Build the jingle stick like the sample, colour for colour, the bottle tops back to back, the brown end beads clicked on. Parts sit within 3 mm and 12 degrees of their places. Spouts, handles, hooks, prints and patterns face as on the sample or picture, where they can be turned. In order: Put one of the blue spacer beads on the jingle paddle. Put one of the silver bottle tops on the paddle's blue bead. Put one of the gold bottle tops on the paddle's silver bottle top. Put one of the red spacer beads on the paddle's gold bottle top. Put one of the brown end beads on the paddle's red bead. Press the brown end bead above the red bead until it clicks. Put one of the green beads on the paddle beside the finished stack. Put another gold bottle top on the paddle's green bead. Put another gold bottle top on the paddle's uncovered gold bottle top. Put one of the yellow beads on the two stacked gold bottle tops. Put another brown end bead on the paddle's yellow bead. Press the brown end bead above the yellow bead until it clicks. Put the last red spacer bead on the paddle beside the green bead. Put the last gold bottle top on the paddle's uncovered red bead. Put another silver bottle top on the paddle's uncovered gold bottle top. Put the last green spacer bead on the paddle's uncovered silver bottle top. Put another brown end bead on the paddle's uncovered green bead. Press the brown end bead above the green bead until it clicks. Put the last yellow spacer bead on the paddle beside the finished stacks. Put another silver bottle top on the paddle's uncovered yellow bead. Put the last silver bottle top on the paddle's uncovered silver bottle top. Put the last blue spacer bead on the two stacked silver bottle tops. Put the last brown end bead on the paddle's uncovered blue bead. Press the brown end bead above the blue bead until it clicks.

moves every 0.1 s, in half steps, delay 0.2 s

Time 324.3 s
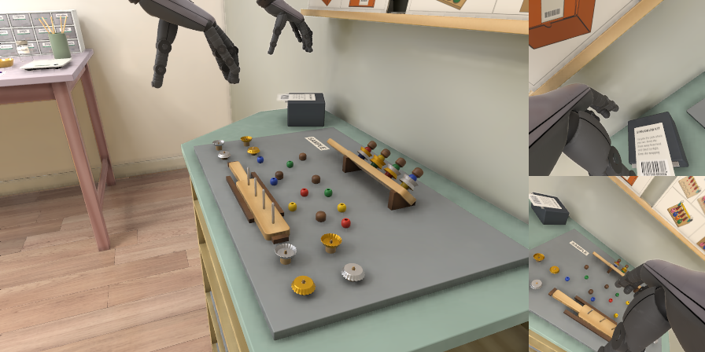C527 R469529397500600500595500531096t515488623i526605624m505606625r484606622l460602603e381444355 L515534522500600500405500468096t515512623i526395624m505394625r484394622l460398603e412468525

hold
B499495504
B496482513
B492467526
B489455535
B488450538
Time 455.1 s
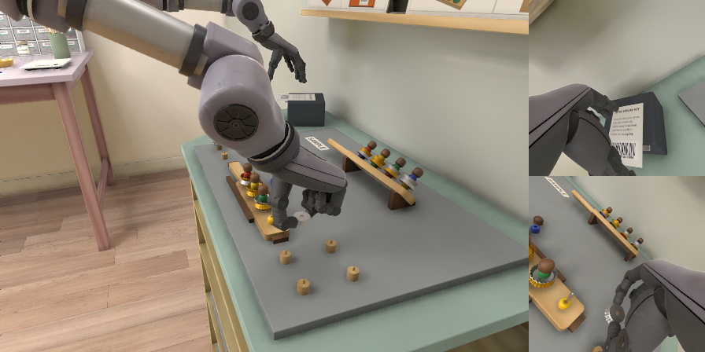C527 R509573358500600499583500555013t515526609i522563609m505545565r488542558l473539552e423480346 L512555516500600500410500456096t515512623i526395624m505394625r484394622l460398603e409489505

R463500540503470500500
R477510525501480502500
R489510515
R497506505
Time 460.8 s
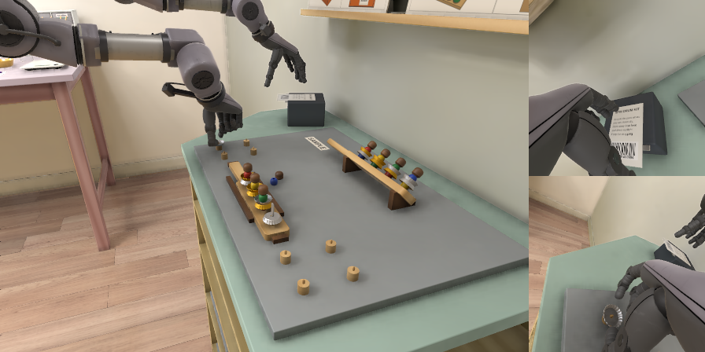C527 R468580457500600500529500596023t515521609i523573610m505544574r489540566l473538559e391508410 L512556516500600500410500456096t515512623i526395624m505394625r484394622l460398603e409489505

Ri499495500
Rt500501500i499495500
Rt500502500i499495500
Rt500503500i499495500
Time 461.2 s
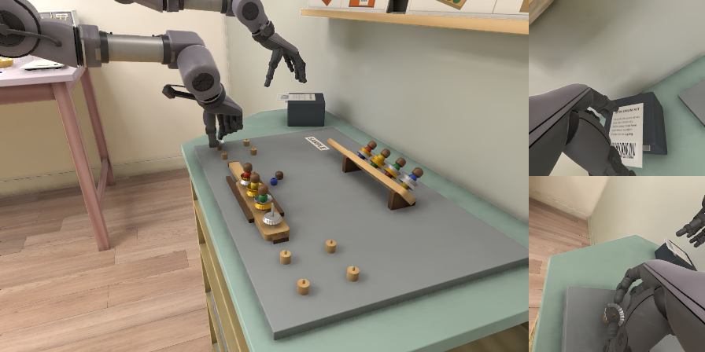C527 R468581457500600500529500596016t515524609i523566610m505544574r489540566l473538559e391508410 L512556516500600500410500456096t515512623i526395624m505394625r484394622l460398603e409489505

Rt500501499i500498499
Rt501503498i500497498m500500497r500500497l500500498
hold
R500498500t501505498i500496498m500500497r500500497l500500497
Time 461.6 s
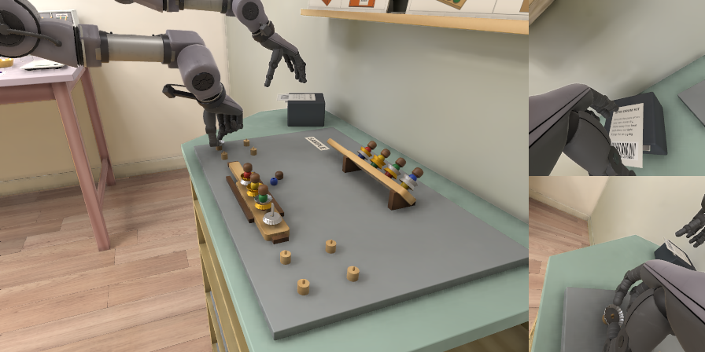C527 R469580457500600500529500596013t515525609i522563610m505544574r489540566l473538559e391508410 L512555516500600500410500456096t515512623i526395624m505394625r484394622l460398603e409489505

R500494500m500500497r500500497
R500488500i500495498m500500497r500500497l500500498
R502484496m500500497l500500498
R509482476500504500500m500500497r500501497l500500498
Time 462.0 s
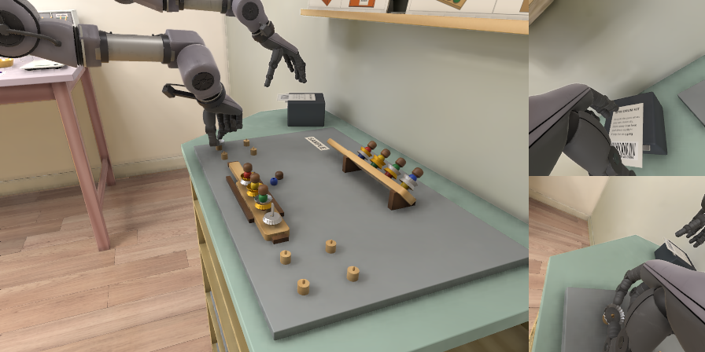C527 R468580457500600500529500596013t515526608i522563610m505544571r489540562l473538556e391508410 L512556516500600500410500456096t515512623i526395624m505394625r484394622l460398603e409489505

R517482453500508500500
R526480424500512500500m500500497l500501498
R532478406500512500500m500501498r500501499
R537476396500514500500
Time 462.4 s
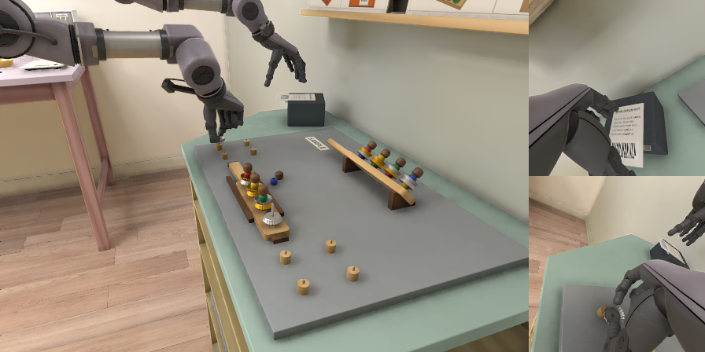C527 R470577453500600500531500595013t515526608i522563610m505544567r488541559l473538554e391508405 L512555516500600500410500456096t515512623i526395624m505394625r484394622l460398603e409489505

R536478395500514500500
R537478396500516500500
R536478395500516500500
R537478396500514500500
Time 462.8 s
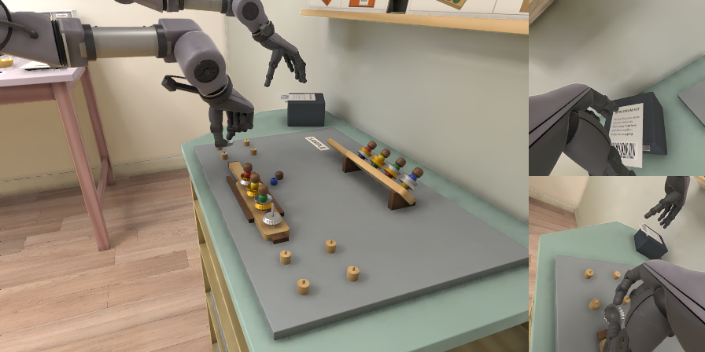C527 R477572433500600500540500592013t515526608i522563610m505545565r488542558l473539553e396505384 L512555516500600500410500456096t515512623i526395624m505394625r484394622l460398603e409489505

R536478395500514500500
R537478396500516500500
R535478398500514500500
R535478398500514500500
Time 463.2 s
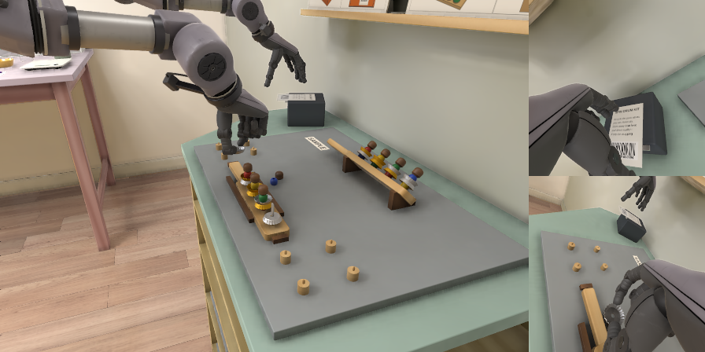C527 R485567411500600500549500587013t515526608i522563610m505545565r488542558l473539553e403495360 L512555516500600500410500456096t515512623i526395624m505394625r484394622l460398603e409489505

R537478393500516500500
R536482395499516498500
R535492398499514498500
R530514413500512500500
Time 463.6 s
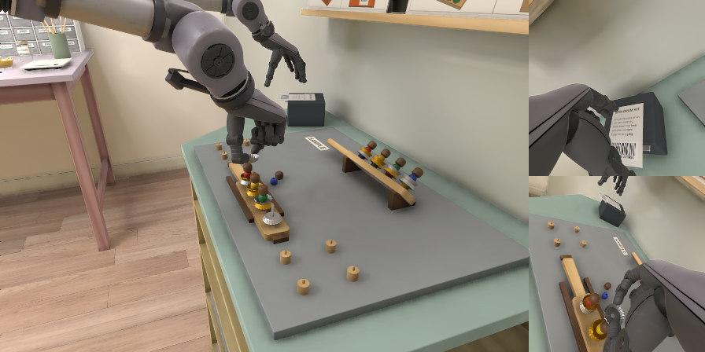C527 R492563390500600500559500581013t515526608i522563610m505545565r488542558l473539553e412479343 L512555516500600500410500456096t515512623i526395624m505394625r484394622l460398603e409489505

R526532429500510500500
R514544458500506500500
R506542479
R500526494
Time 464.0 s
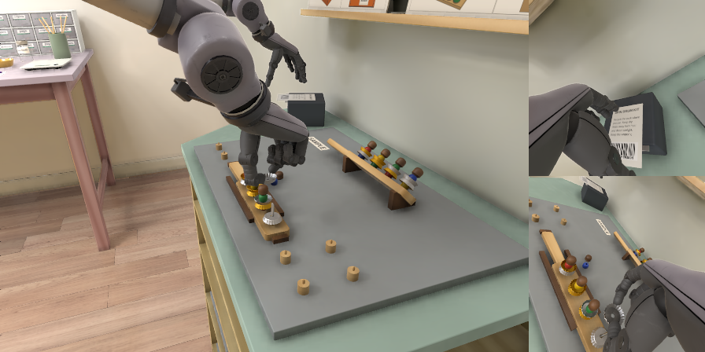C527 R499564372500600500566500575013t515526608i522563610m505545565r488542558l473539553e418471338 L512555516500600500410500456096t515512623i526395624m505394625r484394622l460398603e409489505

hold
hold
hold
R500504503
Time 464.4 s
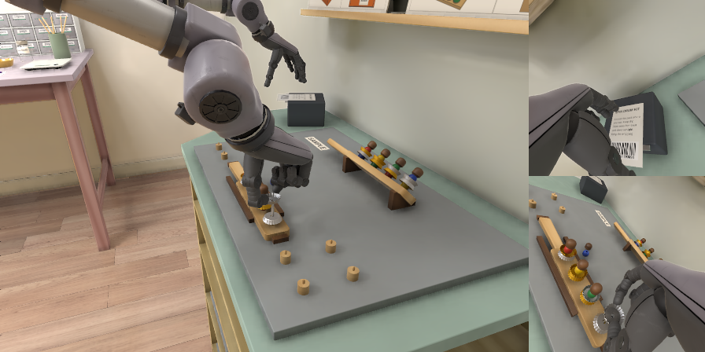C527 R499570369500600500566500575013t515526608i522563610m505545565r488542558l473539553e419476341 L512555516500600500410500456096t515512623i526395624m505394625r484394622l460398603e409489505

R500506503
R501508502
R503512500
R502520499
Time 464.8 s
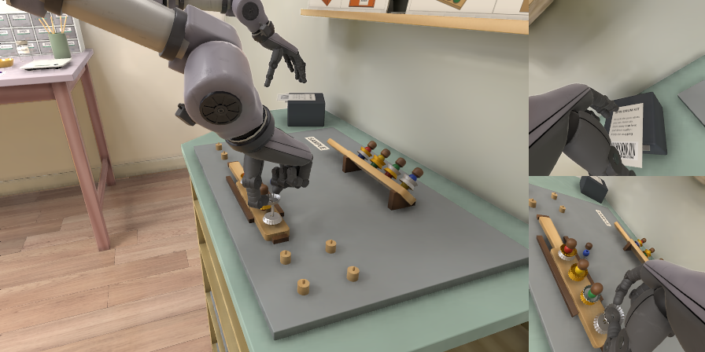C527 R499571369500600500566500575013t515526608i522563610m505545565r488542558l473539553e419476342 L512556516500600500410500456096t515512623i526395624m505394625r484394622l460398603e409489505

R499530498t500503500i500494498r500501499l500501499
R498524501
R500514500
hold
